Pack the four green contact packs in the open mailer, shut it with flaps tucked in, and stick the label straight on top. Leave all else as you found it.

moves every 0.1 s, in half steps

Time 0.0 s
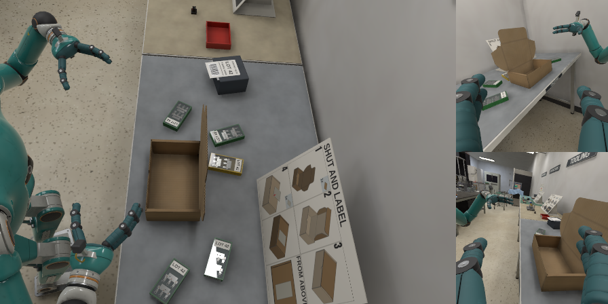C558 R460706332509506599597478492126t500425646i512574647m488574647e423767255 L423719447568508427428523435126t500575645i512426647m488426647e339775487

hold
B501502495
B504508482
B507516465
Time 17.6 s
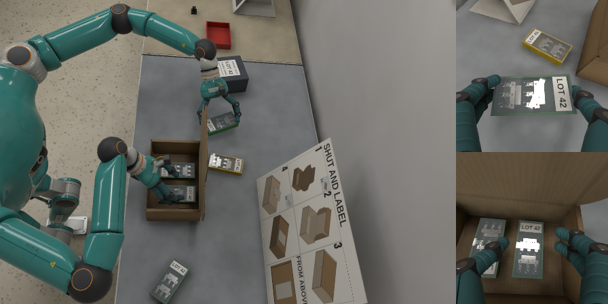C558 R498742366566575500514489402065t500458645i512541646m488541647e457712293 L528743430533574442409507458101t500562646i512448647m488441647e443705494

R495448487500504500500t500490500i500510500m500510500 L434468523498482501500
R496454475500508500500t500496500i500504500m500504500 L431470519498482501500
R498464461500514500500t500491500i500509500m500509500e487470480 L430470512500480500500
R499472453502516499500t500497500i500504500m500504500e475460469 L430472502500476500500
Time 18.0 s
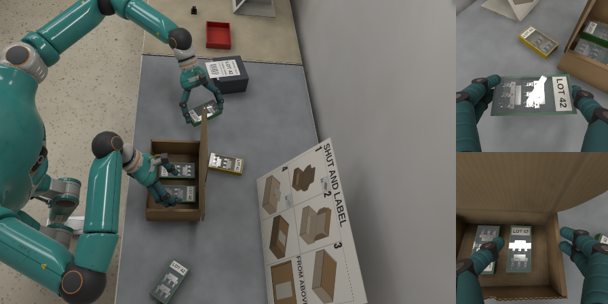C558 R497733360566575496506489401082t500450645i512549647m488549647e455706291 L513737434541574447417507445101t500562646i512448647m488441647e430699507

R498480446502516499500t500489500i500512500m500512500e473468465 L434472483500474500500
R498486443500518500500t500484500i500517500m500517500e474480464 L443474469501474502500
R500490442501518502500t500478500i500522500m500522500e476492466 L452478459500472503500
R500490442503518500500t500483499m500516499 L460482452498472501500e503468485
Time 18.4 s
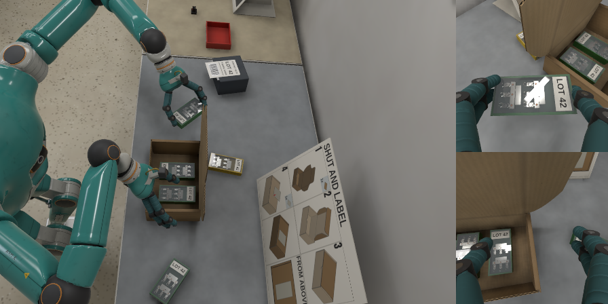C558 R497730347565575488493490401123t500430646i512570647m488570647e449701283 L501732427551574456430506429101t500562646i512448647m488441647e423693510

R498498443503516500500t500490499 L468486446500472500500e519472475
R497504441500516500500t500497500 L474488441500472500500e533476464
R497508441500516500500 L483492440498472501500e541476455
R498508443501516502500 L489494437498472501500
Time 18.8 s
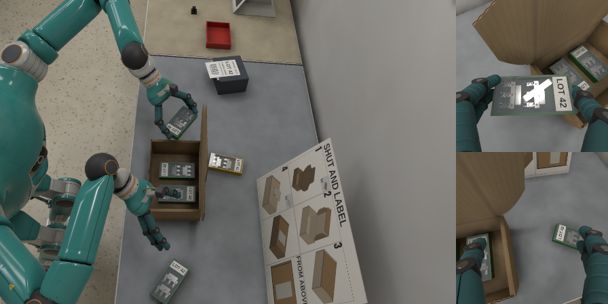C558 R496730334563575481481491402126t500424645i512574647m488574646e443701276 L497730415559574468446506416101t500562646i512448647m488441647e429687503

R497512444503516500500 L492494435500474500500
R495518445502516499500 L497498434500474500500
R495522445500516500500 L501500433500472500500
R496524447501516502500 L504502431500472500500e547476407
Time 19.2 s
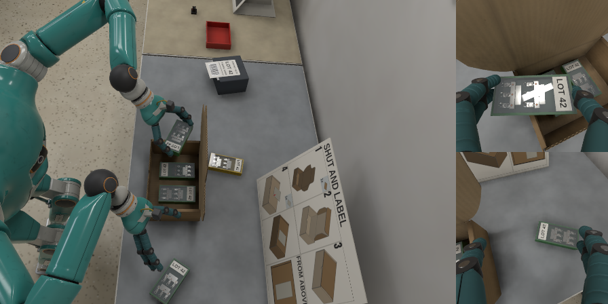C558 R495734322560576475470492405126t500424646i512574647m488574646e436701269 L496729401564574481464506407101t500562646i512448647m488441647e441682487

R496528450503516500500 L507502428500472500500
R495530451502516499500 L507502428500472500500
R495528458500514500500 L510504429500474500500
R494528464501512502500 L510504431500474500500
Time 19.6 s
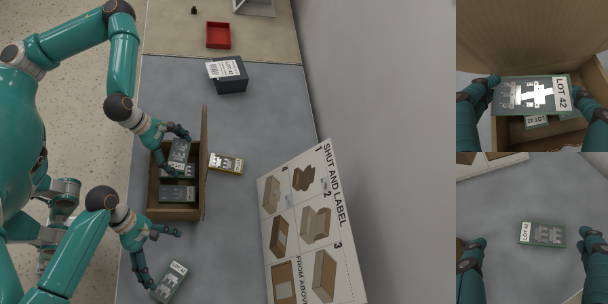C558 R494740313558576470460493408126t500424646i512574647m488574646e430703264 L498730387566574492482507402101t500562646i512448647m488441647e449679465

R497528467503512500500 L510504439500478500500
R496524472502512499500 L508504448500482500500
R498514484 L505502471
L501500492499496498500
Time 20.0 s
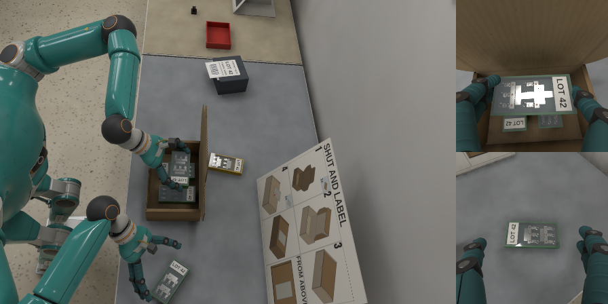C558 R493745307555576466453494412126t500424646i512574647m488574646e427704261 L500731376567575502495507400101t500562646i512448647m488441647e452679449

hold
Lt500479502i500516500m500518501
R502504499 L502504499
R512520493 L506526501500498500500
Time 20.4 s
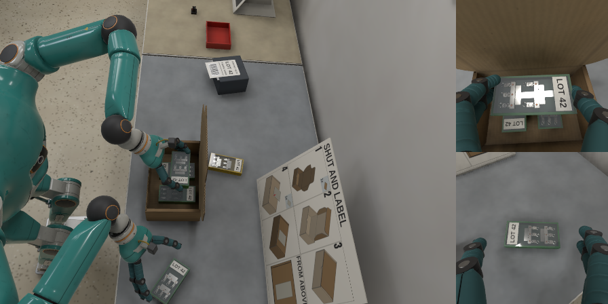C558 R493745307555576466454494412126t500424646i512574647m488574646e427704261 L500732376567574502496506400101t500562646i512448647m488441647e452679449

R523538487t500505500i500496500m500495500 L514550505500496500500
R524542486501500502500t500513500i500488500m500488500e502508499 L521564504e513528490
R521538488m500488500e500504500 L525564503500498500500
R520532490t500510500i500490500m500489500 L521554501500498500500
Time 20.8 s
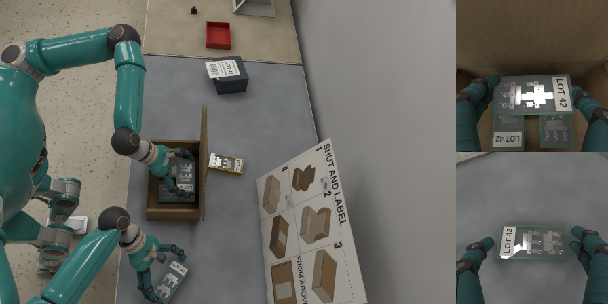C558 R498754304555577466454494412109t500436646i512563647m488562647e427706261 L505745377567574503498506400101t500562646i512448647m488441647e454685448

R515530490t500507500i500489500m500489500 L517542502
R509520495t500501500i500489500m500501500 L510526500
Rt500501501i500498500m500495501 L503522500t500484502i500512500m500513501
R500504500t500509503i500497501m500490502 L500512500t500495501i500504500m500504500
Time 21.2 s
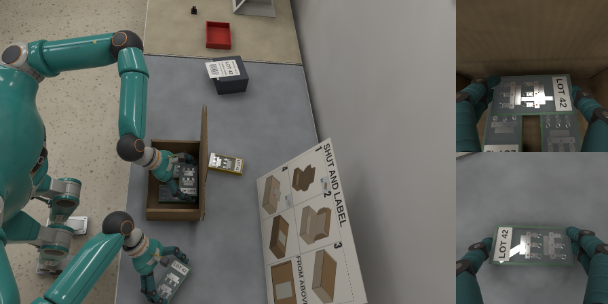C558 R500757303555576466454494412105t500437646i512556647m488561646e427707261 L506750377567574504499506400101t500562646i512448647m488441647e456690447

Rt500516503i500492502m500484502 Lt500501500i500499500m500499500
Lt500502500i500498500m500498500
Rt500519501i500487501m500480501 Lt500503500i500496500m500497500
Lt500504500i500495500m500497500
Ri500489500 Lt500509499i500484500m500490500
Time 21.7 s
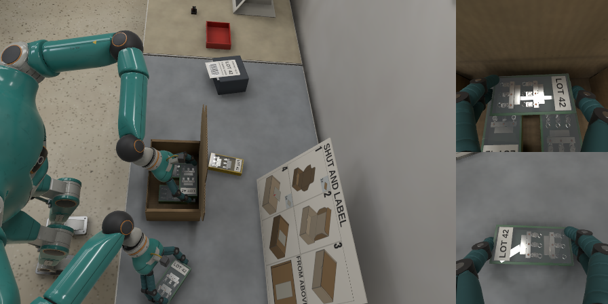C558 R500757303555576466454494412101t500439647i512554648m488560647e427707261 L506750377567574504498507400108t500566645i512445647m488437646e456690447

Ri500490500m500479501 Lt500506500i500481499
Li500480498
Li500486497
Lt500499500i500498499m500501500
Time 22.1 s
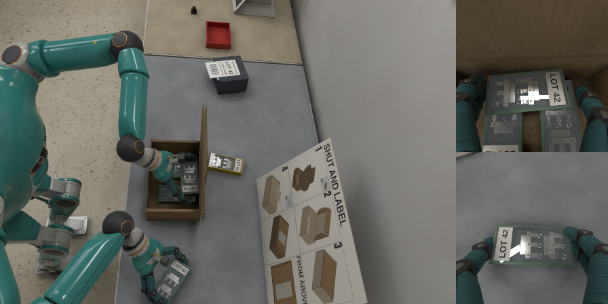C558 R500757303555576466454494412101t500439646i512554647m488560647e427707261 L506751377567574504498506400126t500572645i512423645m488428646e456690447

L500500500i500506501
Li500507502
hold
hold
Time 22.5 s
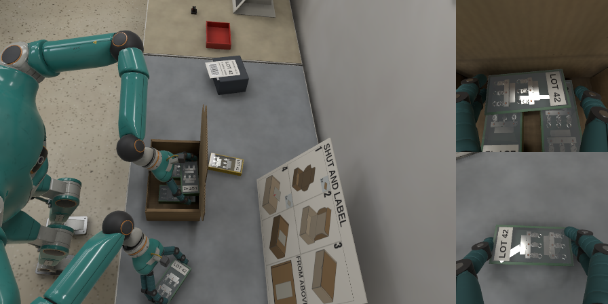C558 R500757303555576466454494412101t500439646i512554647m488560647e427707261 L506751377567574504498506400126t500571645i512428646m488429646e456690447

hold
R500470500 L489472499
R498438507500496500500 L474442500
R492420532500486500500 L462422510502504499500e479446522
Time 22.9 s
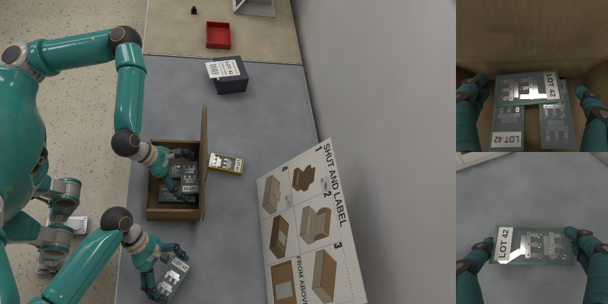C558 R500749304556576467456494410101t500439646i512554647m488560647e427705261 L503743378567574503498506400125t500571645i512429647m488429646e455687448

R486422560500476500500 L456420525502512496500t500496500i500504500m500505500
R486430580500472500500 L457432546501522494500t500488500i500512500m500513500
R485444588498474501500 L462452568502530493500t500488500m500513500
R485456598500476500500 L472454581503534490500t500490500i500511500m500512500
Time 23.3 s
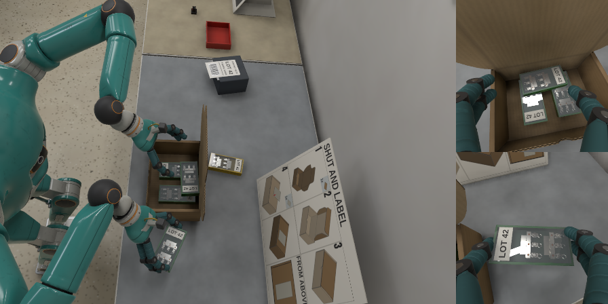C558 R497735322561577479474494404101t500439646i512553647m488560647e432701266 L494729389570570492480508402102t500560645i512440647m488442646e449678464

R485464601500478500500 L478452586503534490500t500494500i500510500m500505500
R486474602500480500500 L490448587501534492500t500496500i500504500m500505500e432500627
R486484605500482500500 L501444586502534493500t500495500i500504500m500504500
R486494608500482500500e555484574 L517442583502532493500t500504500i500501500m500503500
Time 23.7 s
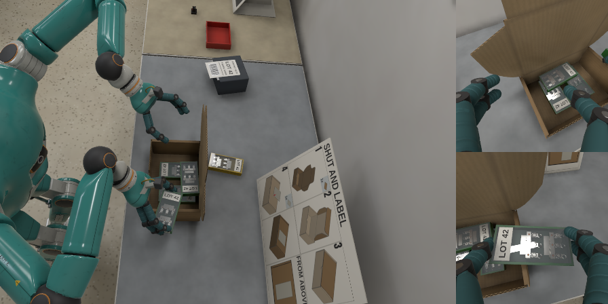C558 R494730346563577488489494401101t500439646i512553647m488560647e446700279 L492717407571566474457512411090t500554646i512447647m488448646e435678492

R487500607500482500500e547478573 L533444581501530492500t500497501i500508500m500508500
R486504605500480500500e542484573 L545444577503530490500t500497500i500502500m500501500
R483506602502478499500e537494570 L550448573504530492500t500492500i500504500m500505500
R485506591502476499500 L548458564502526493500t500498499i500498499m500498500
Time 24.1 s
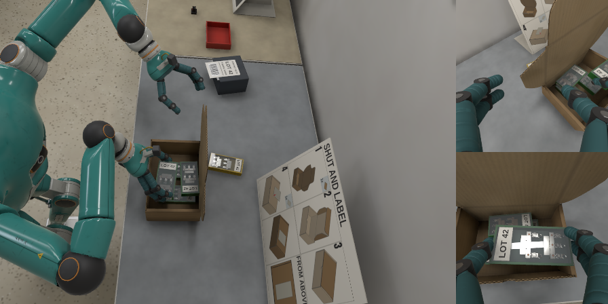C558 R491731369565576498505494400101t500439646i512553647m488560647e455697295 L502706423567562460439516422082t500551646i512451647m488452646e422682506

R487506571500478500500 L539468553502522493500i500498500m500498500
R494502541500486500500 L523482530501512494500i500498500
L507494509500504497500
hold
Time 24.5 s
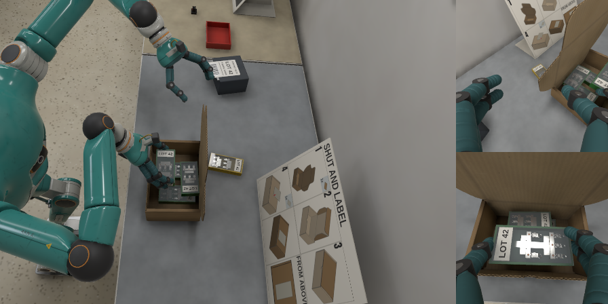C558 R490731376565576504513494401101t500439646i512553647m488560647e458698301 L506702428566560455434518427085t500552645i512449647m488450647e420685509

hold
hold
hold
hold
L499502498
